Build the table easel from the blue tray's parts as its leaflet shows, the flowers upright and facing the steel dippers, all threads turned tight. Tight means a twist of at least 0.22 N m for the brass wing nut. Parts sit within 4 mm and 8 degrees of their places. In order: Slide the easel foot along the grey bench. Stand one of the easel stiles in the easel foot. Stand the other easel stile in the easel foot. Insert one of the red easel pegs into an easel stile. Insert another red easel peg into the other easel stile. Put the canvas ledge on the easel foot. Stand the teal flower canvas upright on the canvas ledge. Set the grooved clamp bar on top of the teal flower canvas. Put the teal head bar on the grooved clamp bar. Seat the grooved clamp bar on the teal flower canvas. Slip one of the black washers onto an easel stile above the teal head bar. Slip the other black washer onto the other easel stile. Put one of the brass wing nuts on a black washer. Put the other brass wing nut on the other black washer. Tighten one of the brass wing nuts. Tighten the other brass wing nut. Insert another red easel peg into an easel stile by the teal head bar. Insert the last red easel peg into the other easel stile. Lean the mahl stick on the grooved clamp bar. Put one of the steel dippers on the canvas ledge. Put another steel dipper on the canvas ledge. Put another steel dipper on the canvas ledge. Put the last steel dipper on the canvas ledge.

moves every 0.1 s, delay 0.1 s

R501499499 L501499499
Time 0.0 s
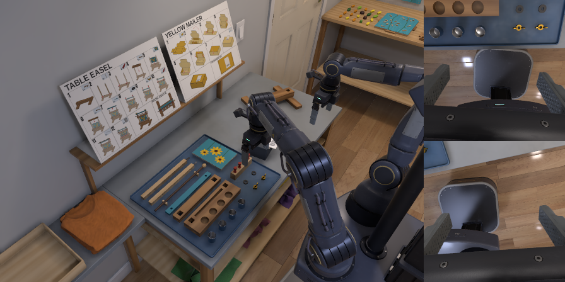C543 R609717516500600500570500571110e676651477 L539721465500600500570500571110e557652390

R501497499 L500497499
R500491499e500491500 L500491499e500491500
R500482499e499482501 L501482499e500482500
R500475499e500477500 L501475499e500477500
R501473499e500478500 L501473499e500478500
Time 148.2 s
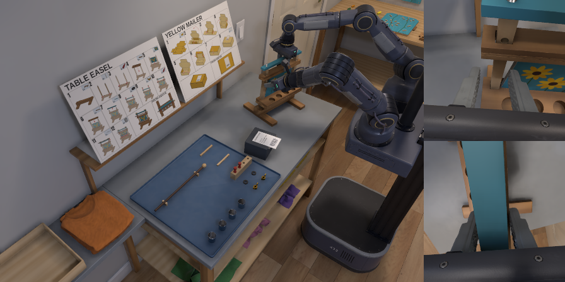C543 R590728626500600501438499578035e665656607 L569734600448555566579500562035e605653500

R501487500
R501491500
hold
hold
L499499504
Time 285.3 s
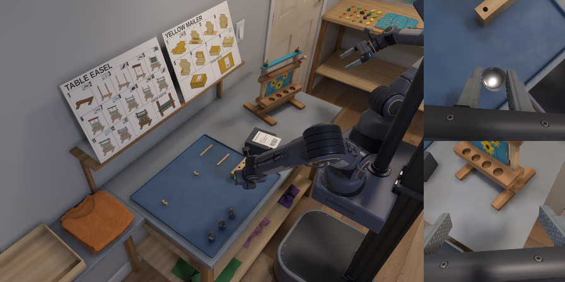C543 R665720621425566505512507599110e734650549 L535760475497588547600498510028e571647413

R522502485495507487500 L519478548497501498500
R522502485495507487500 L519479549497501498500
R523502485495507487500 L518481549498500498500
R523503484495507487500 L518482551498500498500
R523503484495507487500 L519483552498499498500
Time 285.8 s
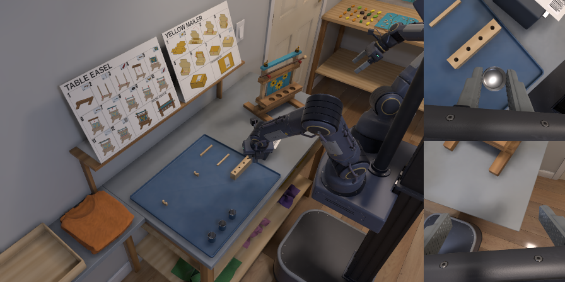C543 R677721613444582507528511595110e723639539 L545750500501591542600495509028e570640429

R524502484495507487500 L520485552
R524501483496507487500 L519486551499498499500
R524501483496507487500 L519488551499498499500
R524501482496508486500 L519488553499497499500
R523500482496508486500 L519490553499496499500
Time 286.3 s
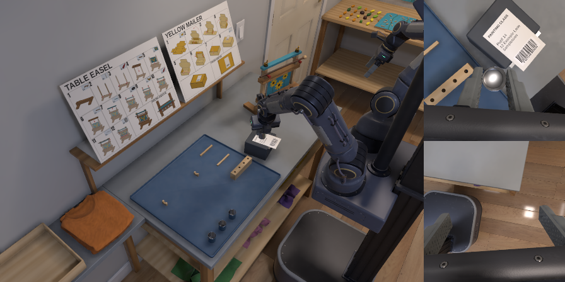C543 R689722605466594506543510590110e718635529 L555743527502592539599493511028e567639448

R523499481496508487500 L520492553499495500500e498503542
R522499482496507488500 L520494551500495500500
R522499481496507488500 L520495553501494500500
R519499483497506489500 L521497553501493501500
R515499486498505491500 L522499552501493502500
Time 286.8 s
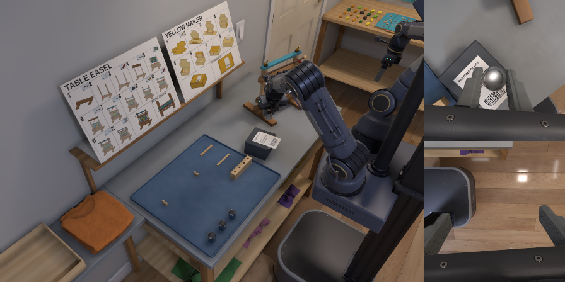C543 R701722595489599503557504582110e715634521 L566740555499592538597493521028e569641471

R512499488498504493500 L522500550502493502500
R512498488498504493500 L523502551502492502500
R508498492 L523504550502491502500
R503499496499501498500 L525506550503491503500
L525507548503491503500
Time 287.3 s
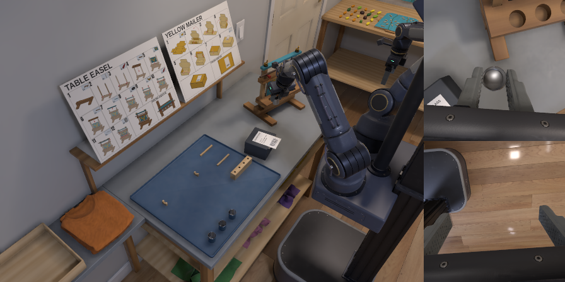C543 R706722591500600501562500578110e714634518 L578741583490592539594495535028e582646496

L527508548503490503500
L527509546504490503500
L528510545504491503500
L529510544503492503500
L531511545503492503500
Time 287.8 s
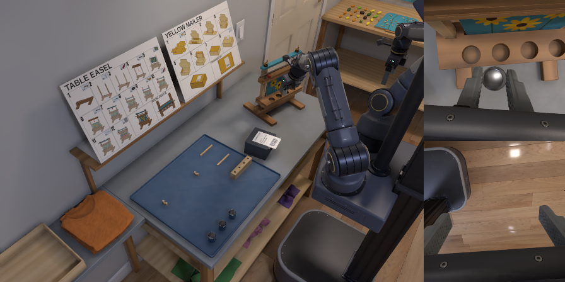C543 R706722591500600500562500578110e714634518 L593746608479589541587498550028e601659516

L530511543504493504500
L527511539504493503500
L522509531503494502500
L516508523502495502500
L508504512
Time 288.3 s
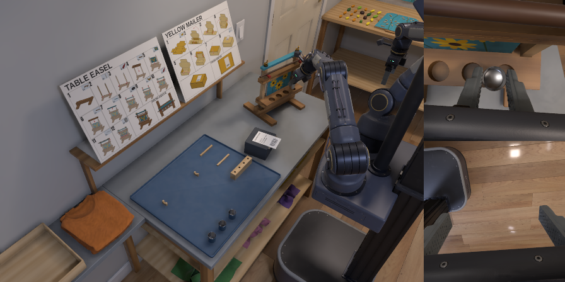C543 R706722591500600500562500578110e714634518 L607752628469585542580500560028e617681529

hold
hold
hold
hold
hold
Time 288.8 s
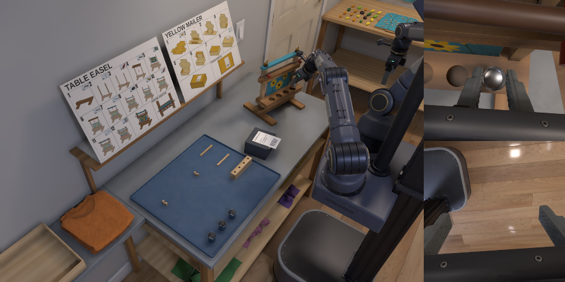C543 R706722591500600500562500578110e714634518 L608753630468585542579500561028e618683530

hold
L499498497
hold
L500499498
hold
hold
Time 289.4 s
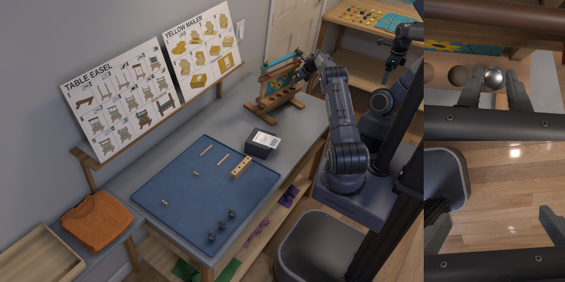C543 R706722591500600500562500578110e714634518 L608753630468585542579500561028e618682530

L500504499
L499510499501500501500
L499512499
L500509500
L500508499
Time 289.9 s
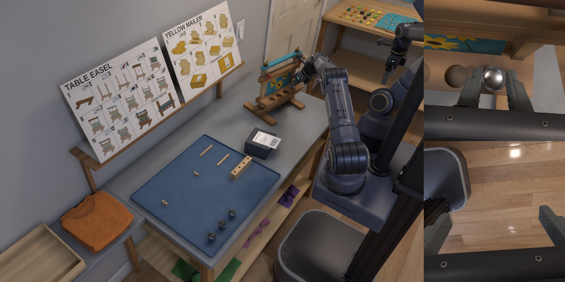C543 R706722591500600500562500578110e714634518 L608757630467584543579500561028e618684530

L499507499
L499504499
hold
hold
L500500499500500500511
hold
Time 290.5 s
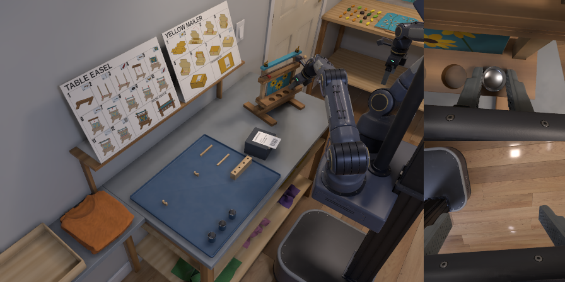C543 R706722591500600500562500578110e714634518 L608759630467584542579500561028e618686531

hold
hold
hold
hold
L502493496
L506484491
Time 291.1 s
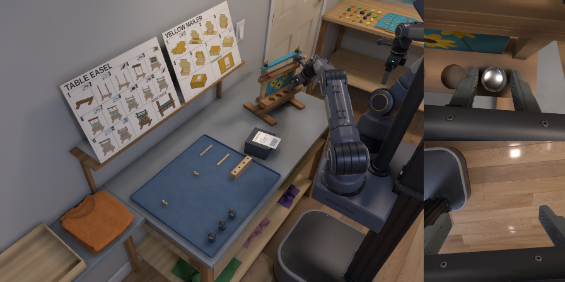C543 R706722591500600500562500578110e714634518 L608759630467584542579500561039e618685531

L505480486500501500503
L498484481500503500500e491468487
L487487472499505500500
L477488461499506499500
L471490453498507499500
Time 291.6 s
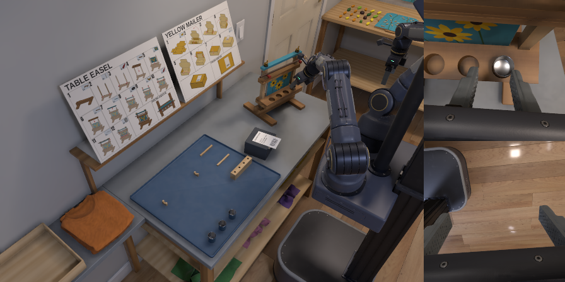C543 R706722591500600500562500578110e714634518 L606752620469584544582500557042e613666522

L469491450498507499500
L469493450497507498500
L468494450496507498500
L469497451496507497500
L468497450496506497500
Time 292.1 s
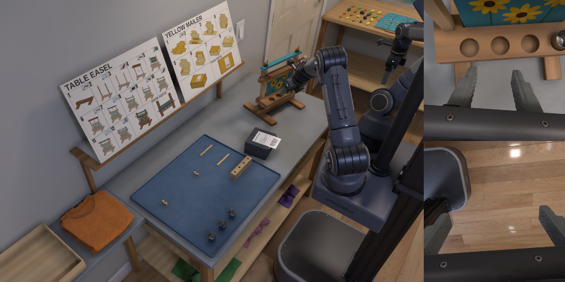C543 R706722591500600500562500578110e714633519 L589748595477587544589500546042e597648505

L469499450496506497500
L470500450496506497500
L470501449496506497500
L470502448497505497500
L470503447497505497500
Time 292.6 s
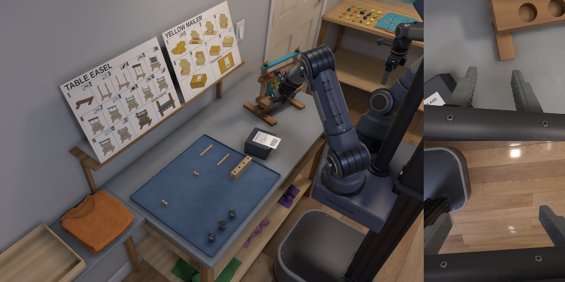C543 R706722591500600500562500578110e714633519 L573748570487591540593498536042e579641486

L471504448497505497500
L472505449497505497500
L473506448498505498500e474503455
L474507447498504498500
L475507448498504498500
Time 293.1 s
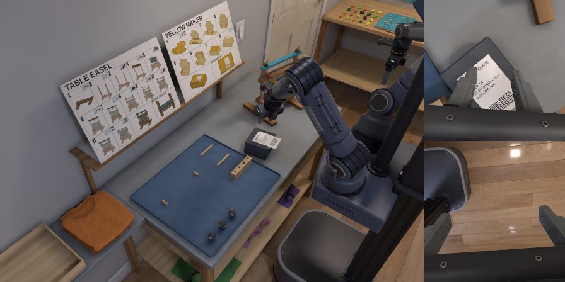C543 R706722591500600500562500578110e714633519 L557751543494593537596495527042e565642463

L476508448499504498500
L476509448500503499500
L477509447500503499500
L478510447500503499500
L478510447500503500500
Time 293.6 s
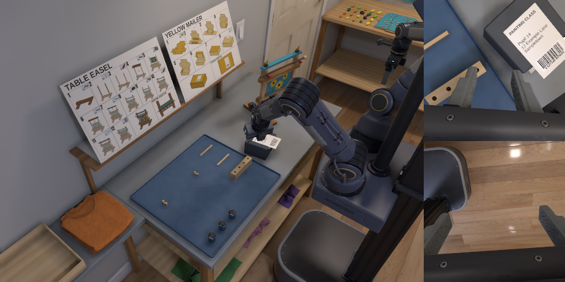C543 R706722590500600500562500578110e714633519 L544755515499593536597493521042e560645440

L479511447501503501500
L479511446502503501500
L480511447502503501500
L480511446502502502500
L482512447503502502500
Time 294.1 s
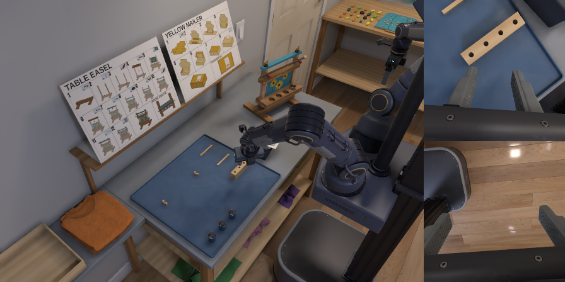C543 R706722590500600500562500578110e714633519 L533761488500592539599493516042e562650419

L482512446503502502500
L482512445504502503500
L482512446504502504500
L484513449504501504500e514525461
L487512455504501503500e513525466
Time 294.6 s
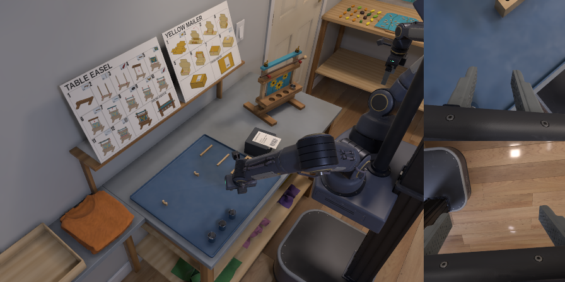C543 R706722590500600500562500578110e714633519 L523767460497589545599497512042e568660398

L490511465504501503500
L494507478
hold
L500500499
hold
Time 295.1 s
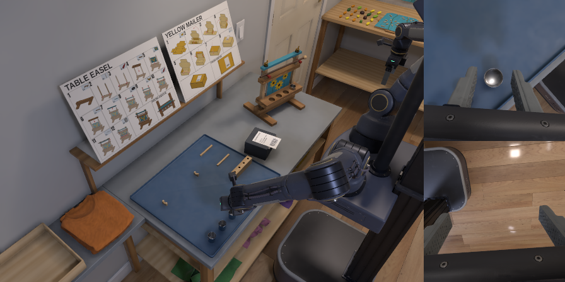C543 R706722590500600500562500578110e714633519 L519771447495587549599500511042e571666391

hold
hold
hold
L501500502
hold
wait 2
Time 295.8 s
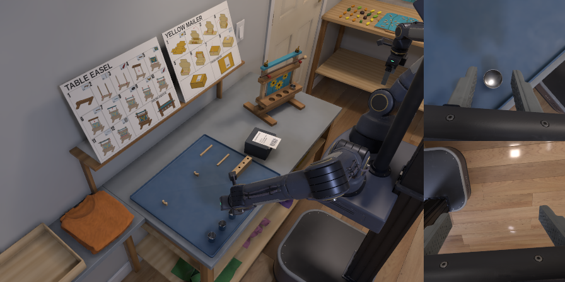C543 R706722590500600500562500578110e714633519 L519772448495587549599500511042e571666391

L500511500
L500523500
L500528500
L500523500
L501514499
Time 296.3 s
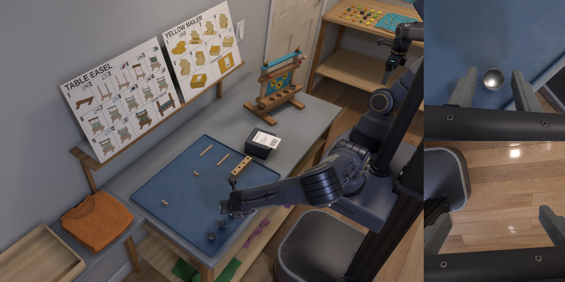C543 R706722590500600500562500578110e714633519 L519780448495587549599500511042e567673390

hold
hold
L501499501500500500460
L500499501501500500460
L500499500501500500460
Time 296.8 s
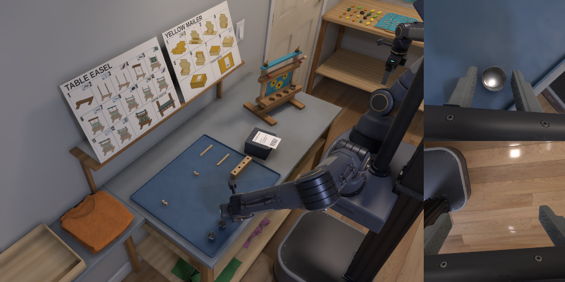C543 R706722590500600500562500578110e714633519 L519783448495587549599500511039e567675389

L500500500500500500461
L501500500
hold
hold
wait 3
L500486500
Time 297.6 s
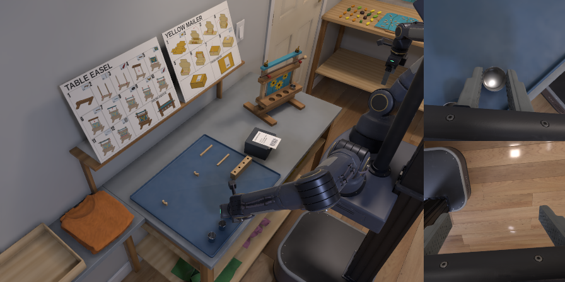C543 R706722590500600500562500578110e714633519 L519783448495587550599500511028e567675389

L500474501
L502473504
L504480510499500499500
L508483524498500498500
L512483537497501498500
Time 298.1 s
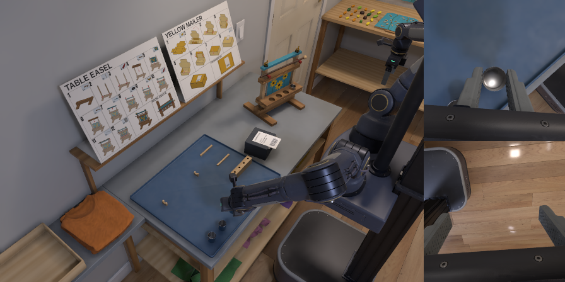C543 R706722590500600500562500578110e714633519 L520773450495587549599499511028e569665394

L515482546497501498500
L517482550497500497500
L517481551497500497500
L518481552497500498500
L518483550498499498500
